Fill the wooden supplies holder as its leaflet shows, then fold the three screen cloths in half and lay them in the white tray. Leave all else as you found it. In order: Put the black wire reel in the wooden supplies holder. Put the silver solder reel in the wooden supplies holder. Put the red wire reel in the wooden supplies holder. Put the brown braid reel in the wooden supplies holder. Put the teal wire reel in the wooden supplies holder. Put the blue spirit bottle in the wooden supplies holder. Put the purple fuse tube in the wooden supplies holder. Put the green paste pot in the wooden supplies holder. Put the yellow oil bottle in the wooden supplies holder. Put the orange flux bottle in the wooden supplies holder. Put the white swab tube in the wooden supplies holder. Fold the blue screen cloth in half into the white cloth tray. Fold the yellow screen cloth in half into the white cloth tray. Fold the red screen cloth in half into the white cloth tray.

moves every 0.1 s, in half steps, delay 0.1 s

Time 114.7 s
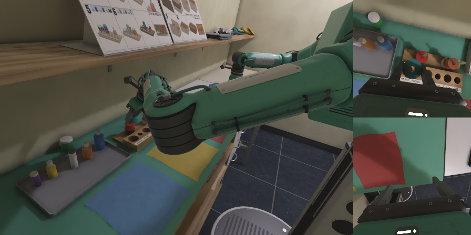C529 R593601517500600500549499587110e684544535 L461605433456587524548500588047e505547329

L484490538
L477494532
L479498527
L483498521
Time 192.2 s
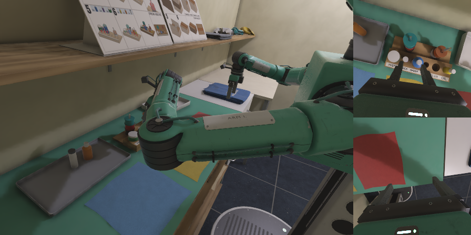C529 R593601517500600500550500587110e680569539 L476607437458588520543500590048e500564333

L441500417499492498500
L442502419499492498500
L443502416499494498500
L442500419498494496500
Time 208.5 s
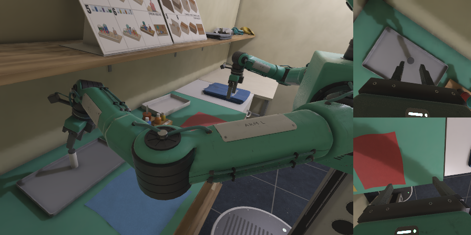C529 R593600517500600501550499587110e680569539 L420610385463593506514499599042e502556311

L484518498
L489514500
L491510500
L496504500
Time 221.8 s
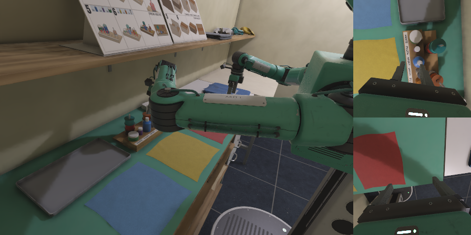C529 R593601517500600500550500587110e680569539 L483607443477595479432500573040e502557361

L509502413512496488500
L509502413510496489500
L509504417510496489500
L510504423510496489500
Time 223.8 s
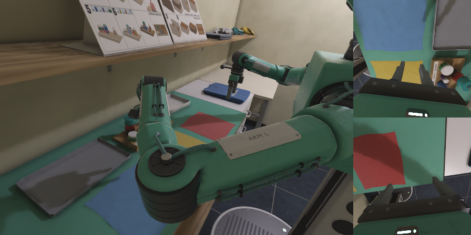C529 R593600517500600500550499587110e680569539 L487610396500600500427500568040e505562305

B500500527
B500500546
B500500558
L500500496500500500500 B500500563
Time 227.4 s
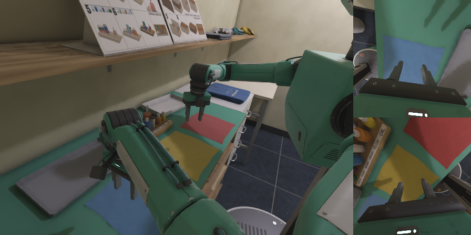C529 R529606436501600501597499523050e576566517 L476614341500600500414500551050e532561266

R466504423499538503500e447504434 L487502482501502502500
R466504423498538501500e445480437 L488502483
R466504423498538501500e449482435 L489504485
R466504423500538500500 L490506487
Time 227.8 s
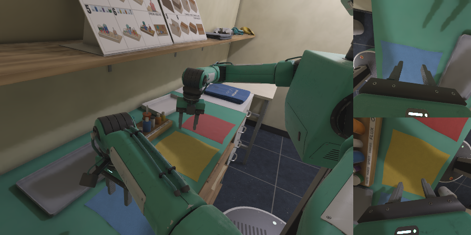C529 R521607420501600500600499496050e564566503 L473615337500600501414500552050e533561265

R468506422500538500500 L492506486498502501500
R467506425501538502500 L492508488
R467504427499538503500 L494510492
R468504429498536501500 L495512494
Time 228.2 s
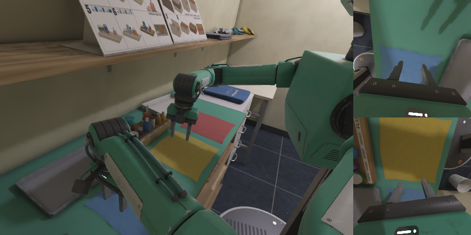C529 R513609404500600501595500468050e555566488 L471617334500600500415500553050e534562265

R470506432498530501500 L498512495
R470512437501526502500 L498512496
R470518443501516502500 L499510498500502500500
R471524449498508501500 L500510500
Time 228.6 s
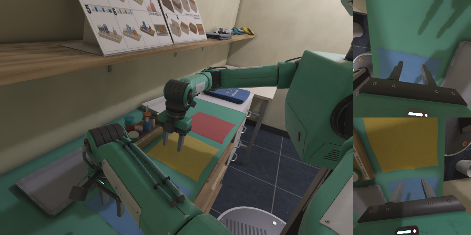C529 R507610391500600501587500450050e549566473 L470620333500600500415500552050e534563265

R475528459 L503512501
R478530466 L503512501
R484530474 L503508501
R490528483 L503506501
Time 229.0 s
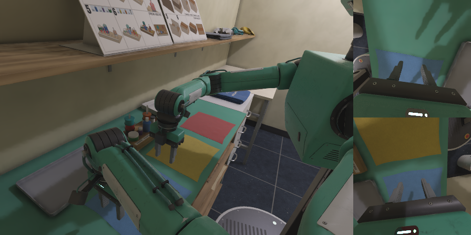C529 R501617381500600500585500447050e547568462 L469623332500600500415500553050e534564265

R495528494 L503506503
R499526498 L503504503
R503520501 L503502501
R503514501 L502500499
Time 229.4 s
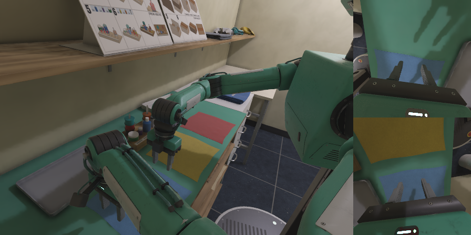C529 R499623380500600500585500447050e548570459 L470624333500600500415500553050e534565265

R503506501 L502500499
hold
hold
hold
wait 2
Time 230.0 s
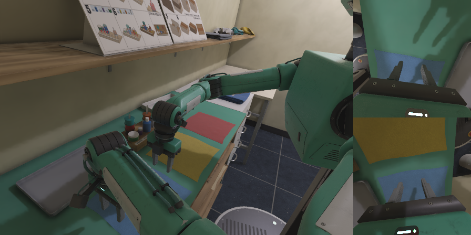C529 R499625380500600500585500448050e548571459 L470625332500600500415500553050e534565265

R505496502 L502496504
L502496505
hold
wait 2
R503502501 L504502500
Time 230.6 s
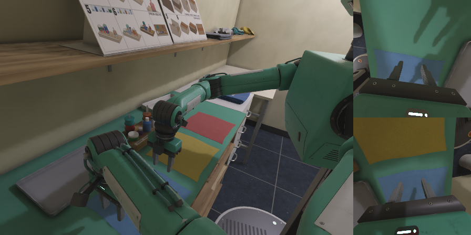C529 R500624380500600500585500448050e548571459 L470625333500600500415500553050e534565266

R503508503 L505508502500498500500
R504516505 L507514501
R502520505 L508520503
R502526505 L510524502
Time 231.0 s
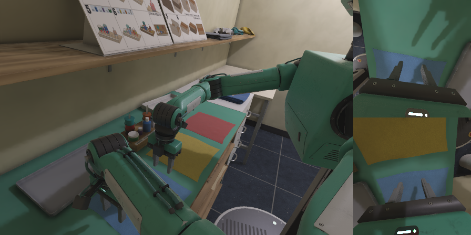C529 R500626380500600500585500448050e548572460 L470626333500600500415500552050e534566266

R504528505 L510526502500498500500
R503526503 L507524501
R503522503 L505522502
R503518501 L503518503
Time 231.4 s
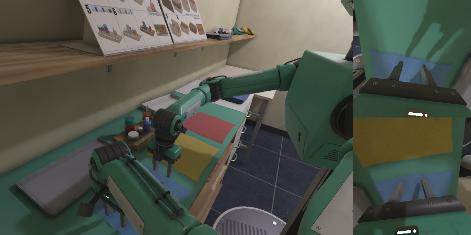C529 R500633381500600500585500448050e549575460 L471633333500600500414500552050e535568266

R503514501 L503512501
R503506501 L503504501
hold
hold
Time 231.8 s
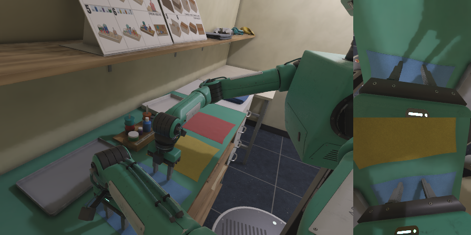C529 R500636381500600500585500448050e550576459 L472635333500600500414500552050e535569266

hold
L501500502
R503502501 L501502502
R503504501 L503504501
R503506501 L503504501
R501504502 L503504501
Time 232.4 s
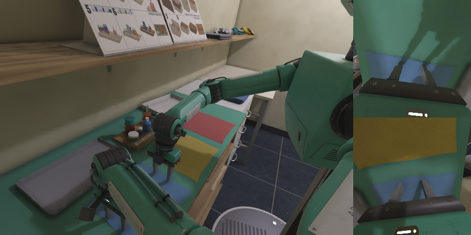C529 R500636381500600500585500448050e550577459 L472636333500600500414500552050e535569266

R501504502 L503504501
R503504501 L503502501
hold
hold
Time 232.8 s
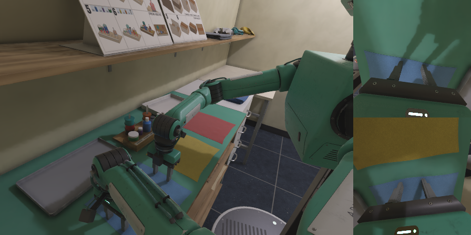C529 R500637381500600500585500448050e550577459 L472637333500600500414500552050e535570266

hold
L503502501
R501502502
R501504502 L503504501
R503506501
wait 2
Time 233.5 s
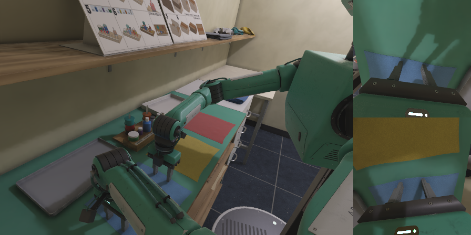C529 R500638381500600500585500448050e550577459 L472637333500600500414500552050e535570266

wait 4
R503504501
hold
hold
R503504501500500500497 L503504501500500500497
hold
L503504501500500500497
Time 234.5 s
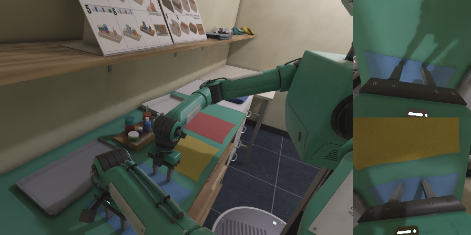C529 R500638381499600500585501447048e550577459 L471637333500600500414500552048e535570266

R503504501499500498497
L503504501500500500497
R503506501500500500497
L503504501500500500497
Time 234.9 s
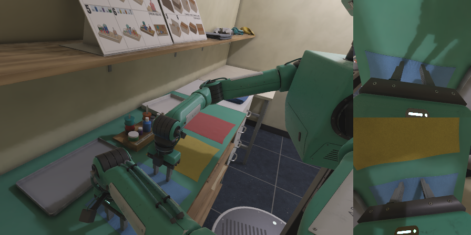C529 R500638381500600500585500447043e550577459 L471637333500600500414500552044e535570266

R503504501500500500497
L503504501500500500497
R503504501499500498497
L503506501500500500497
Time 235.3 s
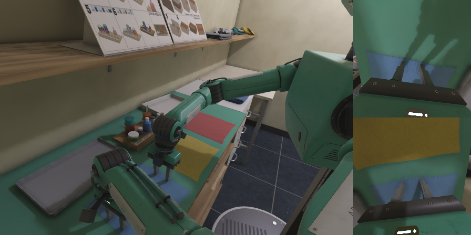C529 R500638381500600501585501448039e550577459 L472637333500600500414500551039e535570266

R503506501500500500497 L503504501
L503504501500500500497
R504504500500500500497
L503504501500500500497
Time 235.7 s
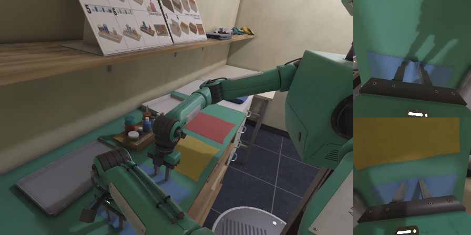C529 R500638381499600501585501448037e550577459 L472637333500600500414500551035e535570266

R503506501499500498497
L503504501500500500497
R503504501500500500497
L503504501499500498497
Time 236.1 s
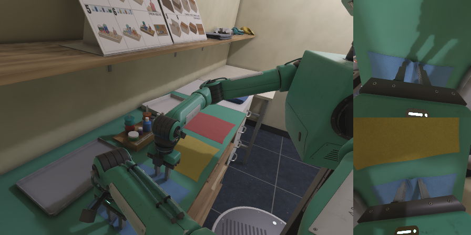C529 R500638381500600501585500447030e550577459 L472637333500600500414500551031e535570266

R503504501500500500497
R503506501 L503506501500502500497
R503506501499500498497 L503504501
R503504501 L503504501500500500497
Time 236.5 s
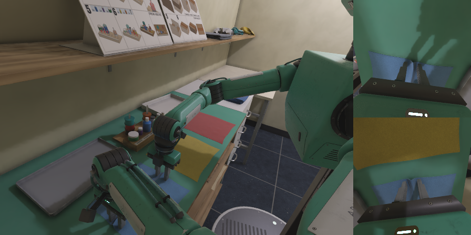C529 R500638381500600501585501448028e550577459 L471637333500600500414500552026e535570266

R503504501500500500497
L503506501500500500497
R503506501500500500497
L503504501500500500497
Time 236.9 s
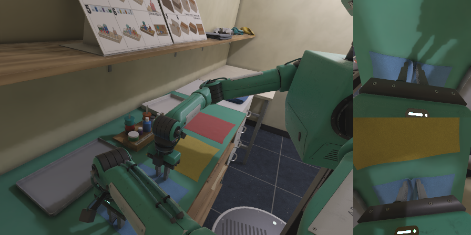C529 R500638381500600501585501448021e550577459 L471637333500600500414500552022e535570266

R503506501499500498497
L503504501499500498497
R503504501498500501497
L503506501500500500497
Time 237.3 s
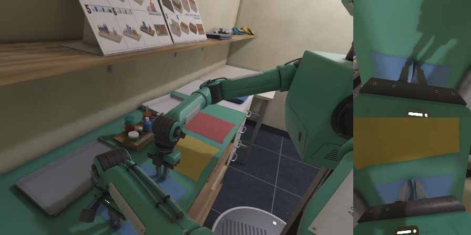C529 R500638381500600501585500448019e550577458 L471637333500600500414500552017e535570266

R505506502500500500497
L504504500500500500497
R503504501499500498497
L503504501500500500497
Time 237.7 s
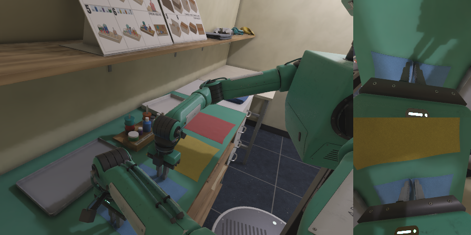C529 R500638381500600501585501448013e550577459 L471637333500600500414500552013e535570266

R503506501500500500497
L503506501500500500497
R504504500500500500497
L503504501499500498497
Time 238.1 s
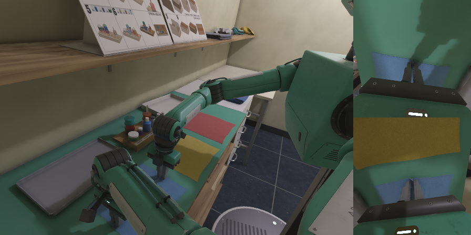C529 R500638381499600500585501448006e550577459 L471637333499600500414499552006e535570266

R503506501500500500497
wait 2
R503504503
L503506501500500500507
R503504501499500498507
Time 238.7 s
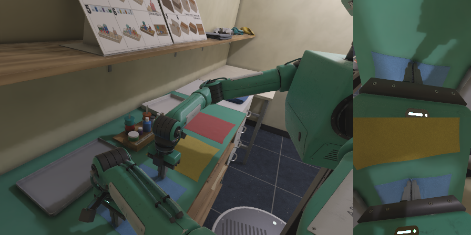C529 R500638381499600500585501448003e550577459 L471637333500600500414500552003e535570267

hold
R503506501 L504504500
hold
hold
R503504503
L503506501
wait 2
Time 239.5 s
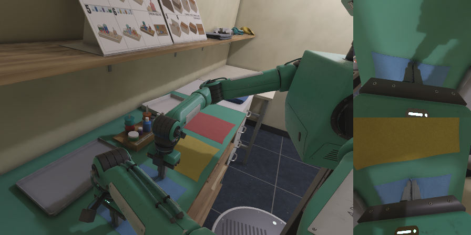C529 R500638381500600500585500448003e550577459 L471637333500600500414500551003e535570266

R503506501 L504504500
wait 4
R503506503500500500492 L503504501500500500492
hold
hold
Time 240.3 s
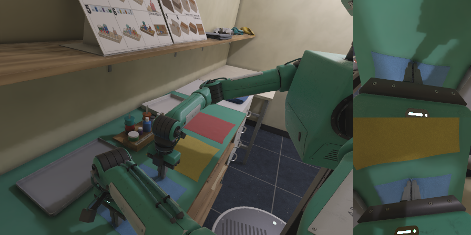C529 R500638381500600500585500448003e550577459 L471637333500600500414500551002e535570266

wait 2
R503500501 L504500500499502498500
R503494501500498500500 L504494500
R503488501 L503488501
R503482503 L503480501
R503480503 L503478501
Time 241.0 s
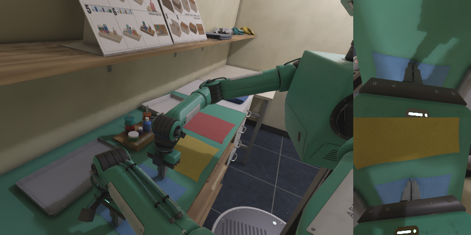C529 R500637381500600500586500448002e550577459 L471636333500600500415500552002e535570266

R503480501 L503478501
R503478501 L501476502
R503474501 L501474502
R503468501 L503470501
